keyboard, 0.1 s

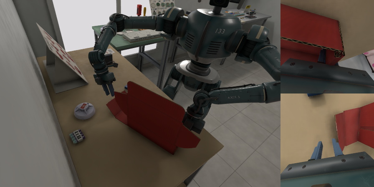R -122 567 637, 29 94 -19, 78 -35 -53, 32. L 232 597 389, -24 91 -34, 83 1 -56, 9. Base. Camera 620, 5 66 75, 100 -8 0

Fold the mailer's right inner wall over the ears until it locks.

L> x2
